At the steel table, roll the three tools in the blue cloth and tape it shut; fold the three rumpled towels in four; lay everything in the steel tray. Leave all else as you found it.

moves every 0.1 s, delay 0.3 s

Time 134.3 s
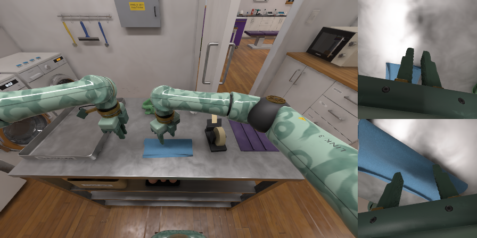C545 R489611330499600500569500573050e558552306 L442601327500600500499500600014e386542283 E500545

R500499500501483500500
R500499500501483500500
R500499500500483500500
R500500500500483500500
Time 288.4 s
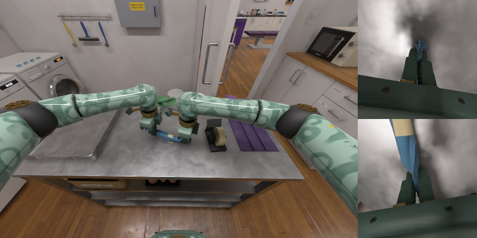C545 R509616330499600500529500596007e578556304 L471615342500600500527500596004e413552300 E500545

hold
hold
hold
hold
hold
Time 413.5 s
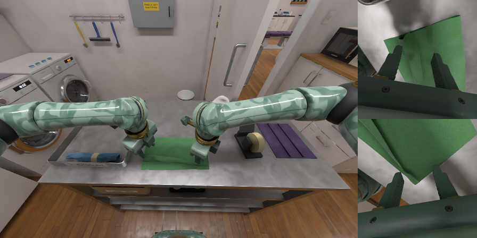C545 R522608309502600507554493584048e592539301 L470607314502600507553493584049e399550293 E500545

R496502505498517501503 L505501504498518501503
R497502505498517501500 L504503504499518501500
R497503505499518501500 L504504503499518501500
R497504505499518501500 L503503503499518501500
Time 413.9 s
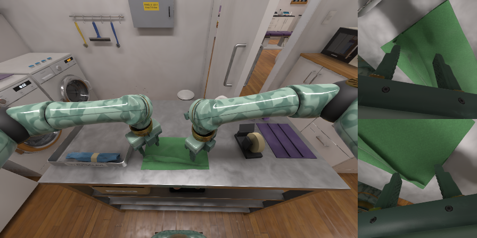C545 R520609311502600502575497566055e590539302 L472608315501600502575498566055e402552295 E500545

R498504504500518501500 L502504503500518500500
R499504503500518500500 L502505502500518500500
R499505503500518500500 L502505502500518500500
R499505504500518500500 L502505503500518500500
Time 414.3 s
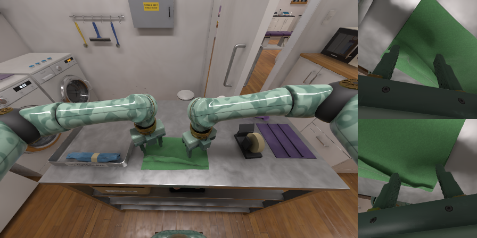C545 R519611314501600500590500543058e588539303 L474610317500600500590500543058e405554296 E500545

R499505503500517500500 L501505503500517500500e501513498
R499506502501513500500 L501506501501513499500e501512498
R500508502501509500500 L501508500501509500500
R500508500500506500500 L501508500500505500500
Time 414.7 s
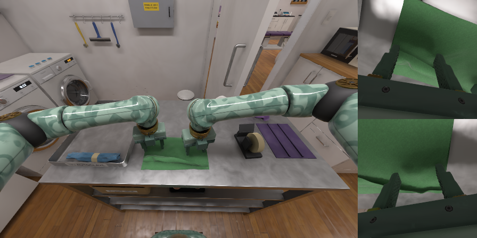C545 R518613316500600499599500516058e587539303 L475612319499600500599501516058e407558296 E500545

R500507500 L501507500500502500500
R500505500 L500505500500501500500
R500503499 L500503500
hold
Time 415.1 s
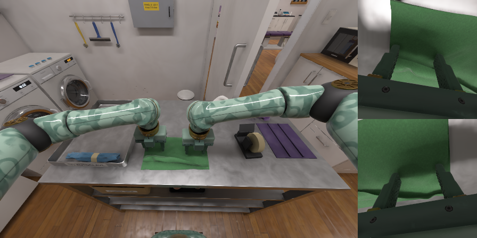C545 R518616316500600500600500500058e586540303 L475615319500600500600500501058e407561295 E500545

L500500499
hold
hold
hold
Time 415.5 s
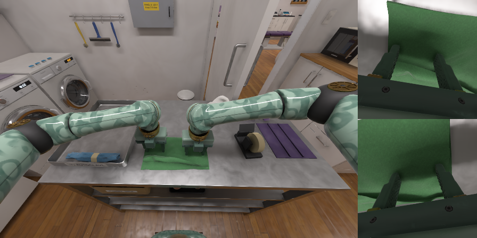C545 R518618316500600500600500500058e586541303 L475617319500600500600500500058e408562295 E500545

R500500500
L500500500
L500501500
R500501499 L500501499
L500501499
R500501499
R500501500 L500501500
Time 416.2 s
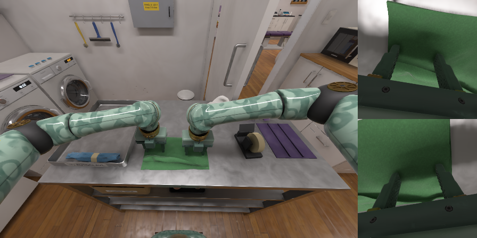C545 R518618316500600500600500500058e586541303 L475617319500600500600500500058e407563295 E500545

hold
hold
hold
R500500498 L500499499
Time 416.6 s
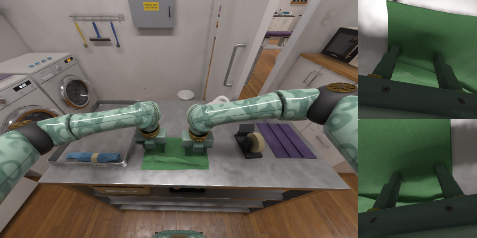C545 R518619316500600500600500500058e586542303 L475618319500600500600500500058e407563295 E500545

R500499497 L500499498
R500499495 L500499497
R499499493 L501499495500500499500
R499499491 L500499492
R500499489 L500499489
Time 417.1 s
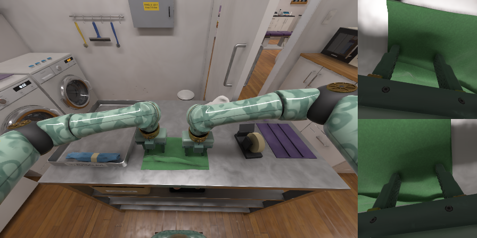C545 R518618316500600500600500500058e586542303 L475618319500600500600500500058e407563295 E500545

R501499488 L500499486
R501500488 L500499486
R500500488 L500500486
R500499488 L500500485
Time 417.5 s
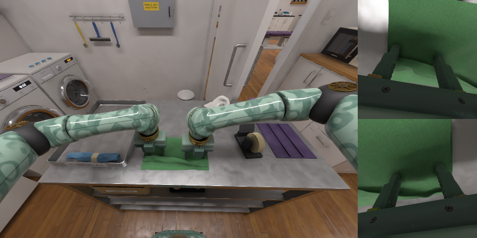C545 R518618312500600500600500500058e587541303 L475617315500600500600500500058e406563294 E500545

R500499488 L500500485
R500500488 L500499486
R500500488 L499499486
R500499488 L499500485
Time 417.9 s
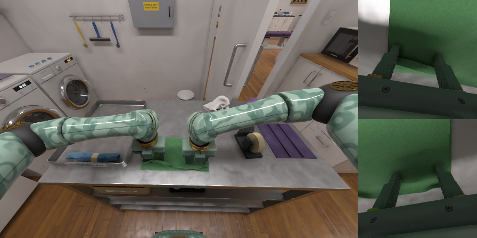C545 R518618306500600500600500500058e587541303 L475618309500600500600500500058e405563294 E500545

R500499488 L500500485500500500500
R500500487 L500500485
R500499487 L500499486
R500497489 L500497486
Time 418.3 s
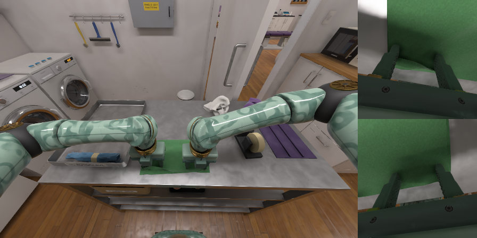C545 R518618301500600500600500500058e587540303 L475618303500600500600500500058e404563293 E500545

R500491491 L500491489
R500486492 L500485491
R500485494 L500484494
R500488496 L500488496
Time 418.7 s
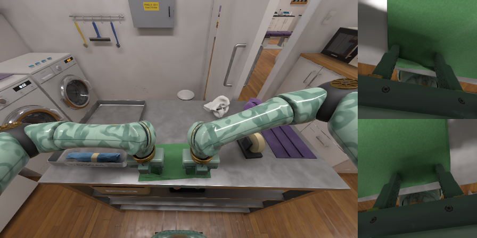C545 R518617296500600500600500500058e586539303 L475617297500600500600500500058e403563293 E500545

R501493498 L500493498
hold
R500499500
hold
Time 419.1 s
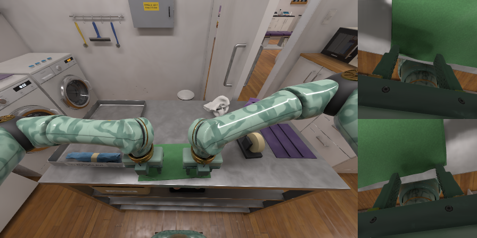C545 R518612294500600500600500500058e587535303 L475611294501600500600499500058e403558294 E500545

hold
R498499499 L499499504
R495499499501500500495 L497498508500500500494
R491498500 L494498515499500500500
R488497500502501500495 L491497521498500500489
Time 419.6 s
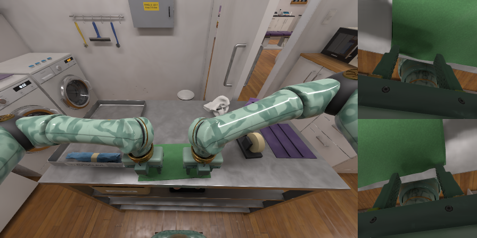C545 R518611294500600500600500500058e587534303 L475611294501600500600499500058e403557294 E500545

R485496499503500500500 L489496526498500501500
R482496498503500500496 L488496530498500501494
R479496498503500500500 L489497530498500500500e497501498
R476497499504500500494 L490498526498500500496e500502499
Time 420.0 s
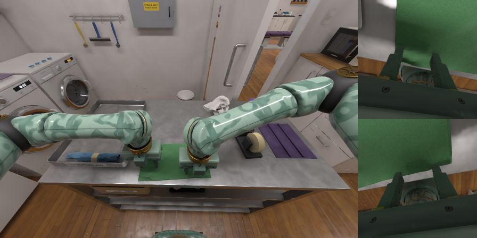C545 R514611294500600502600500500048e582533304 L472610301501600498600499500046e401557293 E500545

R472498499504500500500e469500504 L492499523e501501500
R470499499503500500495e466502502 L494500519500500500497
R468500499503500500500e466501501 L496501516
R466501499503500500497 L496502515500500500500
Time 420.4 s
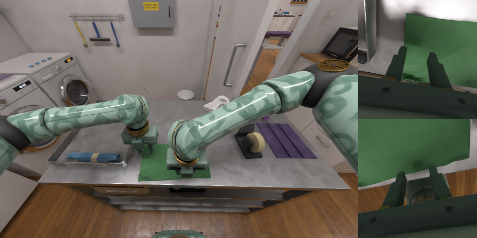C545 R505609294500600507600500500038e572531306 L468609313500600494600500500036e400556293 E500545

R465501499503500500500 L497502512
R465501499 L498501508500500500500
R465501499502500501500 L499500504
R465501499 L500500502500500500497
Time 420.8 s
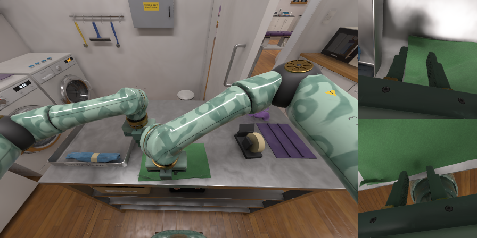C545 R491609293501599511600499499030e556531306 L465609321500600493600500500033e401557293 E500545

R468501500
R474501500
R482501500
R489500500e493507498
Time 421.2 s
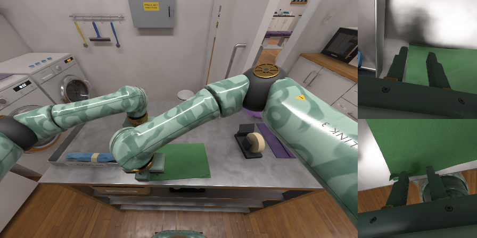C545 R475610293501599514600499499030e541533304 L465609324500600493600500500033e401557293 E500545

R495500500e497504499
Re500501500
hold
hold
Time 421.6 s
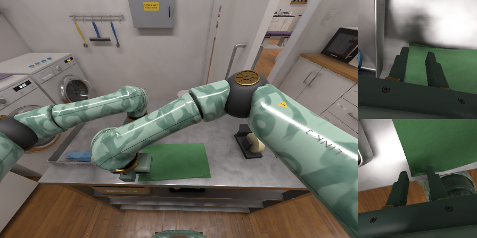C545 R466610293501599514600499499030e534535302 L465609324500600493600500500030e402557294 E500545

R500501502 L499501499499499500500
R499504505501499500500 L498504497498497500500
R499507509 L498508495497496501500
R499509510501500501500 L498510495497496501500
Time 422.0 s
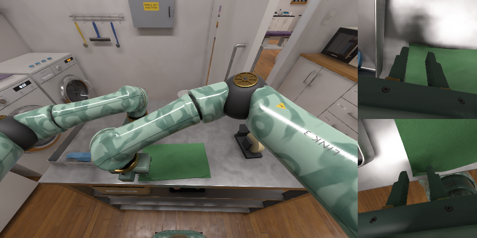C545 R466611293501599514600500499030e533535301 L465609324500600493600500500030e402557293 E500545

R500511509501500501500 L499510496498497500500
R501512505 L499510496499498500500
R500509500 L499508497
R500505495 L500505499
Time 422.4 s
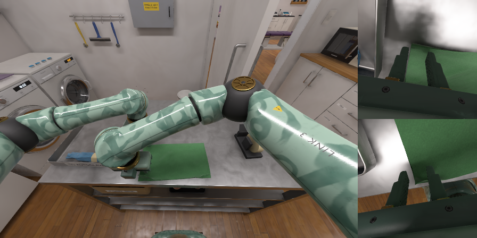C545 R465614296500599515600500500030e534538302 L464613323500599489600501505030e401558293 E500545

R500502491 L500503499
R500501490
R500500492
R501500494 L500500500
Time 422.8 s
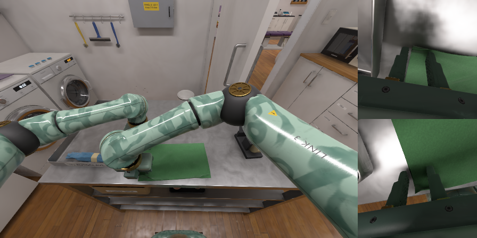C545 R466618297500599515600500500030e534541302 L463616322500599488600501507030e401561292 E500545

hold
hold
R500499499
hold
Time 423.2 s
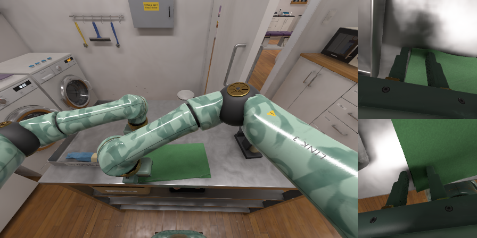C545 R465618294500599515600500500030e533540301 L463617322500599488600501507030e401561292 E500545

R500500499
R500501500 L501501499
R500502500 L501503499
R500503500 L500503499
L500503499
L500504499
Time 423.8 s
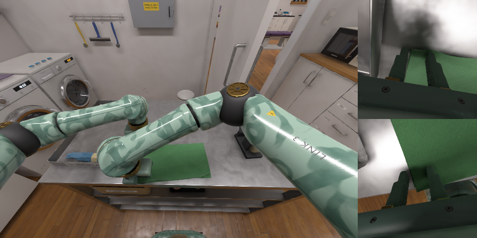C545 R465618293500599515600500500031e532540301 L463617321500599488600501507030e401561292 E500545

hold
hold
R500503500500500500494 L499503499499500500496
hold
hold
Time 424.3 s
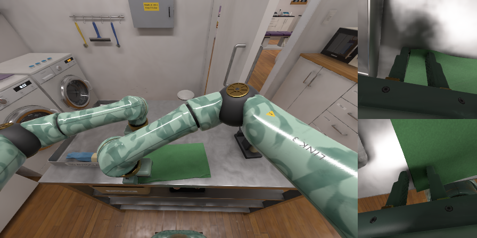C545 R465618294500599515600500500031e532540302 L463618322500599489600501507029e401562292 E500545

R500502500
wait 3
R500503500 L499502500
hold
L499503499
hold
R500502500
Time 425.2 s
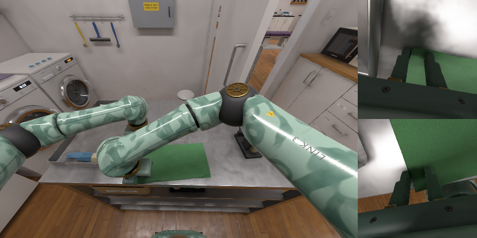C545 R465618293500599515600500500025e532540301 L463618322501599488600500507025e401562292 E500545

hold
hold
R500503500
hold
hold
hold
hold
R500502500
hold
hold
R500503500
hold
hold
hold
hold
R500502500
hold
hold
R500503500
hold
hold
hold
hold
hold
hold
R500502500
hold
hold
R500503500
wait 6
R500502500
hold
R500503500
R500503500500500501495 L499503500499500501494
hold
L499503499500500501500
hold
R500502500500500500495 L499503500500500501495
hold
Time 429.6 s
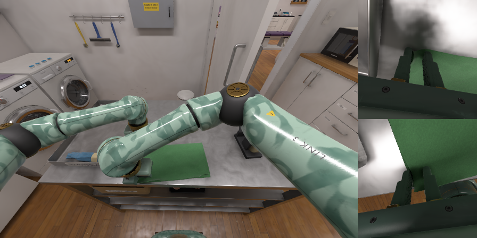C545 R465618294500599516600500501020e532540302 L463618322501599488600500507020e401562292 E500545

R499503500
hold
R500503500500501500494 L499503500499500501495
hold
hold
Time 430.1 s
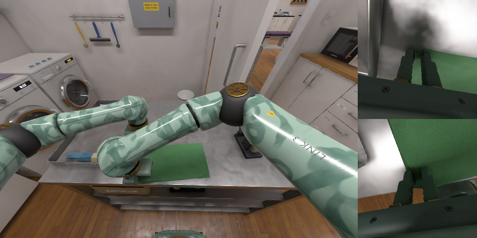C545 R465618293500599516600500501016e532540301 L463618322500599488600501507015e401562292 E500545

L499504500500500500500
R500502500500500500495 L499503500500500500495
R500503500500500500495 L499503500500500501495
R500503500
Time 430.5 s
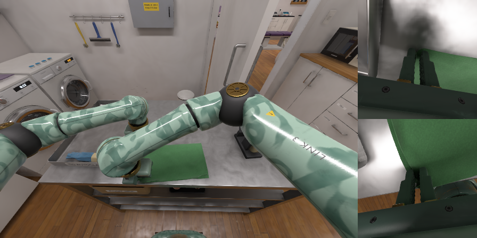C545 R465618294500599516600500500010e532540301 L463618322500599488600501507010e401562292 E500545

hold
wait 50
R499502500500500500504
R499501500500500500507
R498499500499500499500
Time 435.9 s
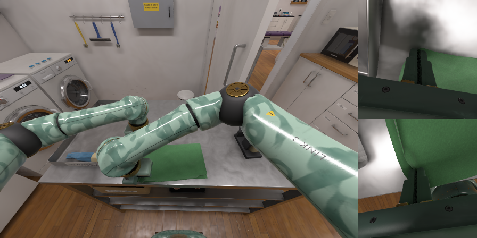C545 R465618294500599516600500500002e532540301 L464618322500599488600501507003e401562292 E500545

R497498500499500498514
R494498500500500498500
R493498499500500497514
R494499500500500497500
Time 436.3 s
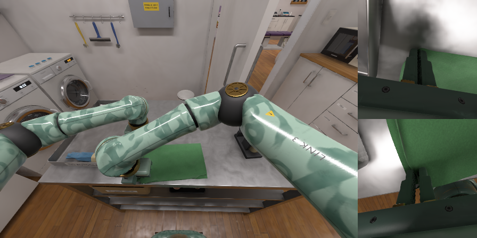C545 R465618294501599515600499500021e531540301 L464618322500599488600501507003e401562292 E500545

R494500500500500497500
R496501501 L499504499
R498502500
hold
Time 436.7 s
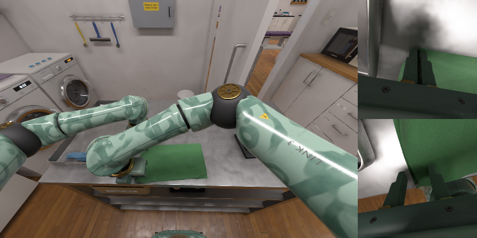C545 R462617293505599515600494500036e527539299 L464618322500599488600501507003e401562292 E500545

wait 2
R500501500
R500502501
R500503501
R500503501
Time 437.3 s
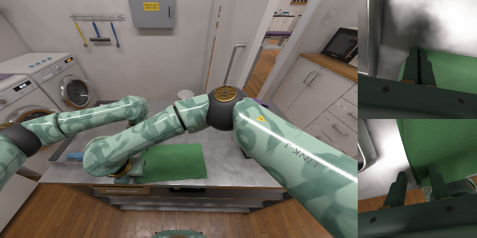C545 R461618293506599515600493500036e525540298 L464618322500599488600501507003e401562292 E500545

hold
hold
hold
hold
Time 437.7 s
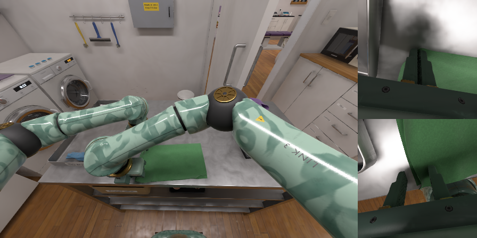C545 R461618294506599515600494500036e525541298 L463618322500599488600501507003e401562292 E500545

R501503501500500499496
R502503501
R503503500501500499496
R503503500
R504503500500500499495
R505503500
